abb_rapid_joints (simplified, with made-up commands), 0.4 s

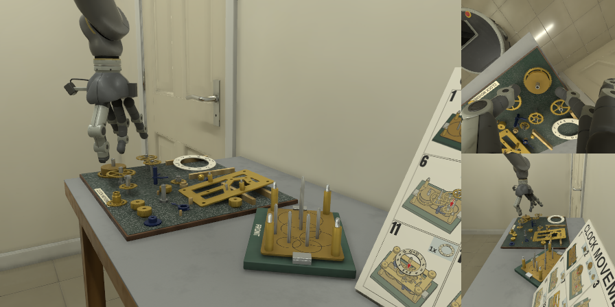R joints -53 50 -2 90 -11 47 -16, 432 477 75, 0 0 -100, 59 81 0, 69, tips 0 -47 176, 30 122 159, 0 45 178, -30 124 157. Torso joints 878. Base. Camera 267 -438 267, 45 86 -22, 89 -46 1
MoveAbsJ [-53.1,49.6,-1.6,90.0,-10.6,47.3,-15.8], v10, fine, tool0;
g_MoveTo 68.7;
Set_thumb [0.0,-47.3,175.6];
Set_index [30.3,122.1,159.3];
Set_middle [0.0,44.7,178.2];
Set_ring [-30.3,124.5,157.0];
Set_torso [877.9];
Set_base [0.0,0.0,0.0];

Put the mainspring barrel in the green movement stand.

MoveAbsJ [-52.9,53.1,-1.3,89.3,-9.8,43.7,-14.7], v100, fine, tool0;
g_MoveTo 68.5;
Set_thumb [0.0,-47.7,175.8];
Set_index [30.3,125.9,155.6];
Set_middle [0.0,45.1,178.2];
Set_ring [-30.3,124.4,157.4];
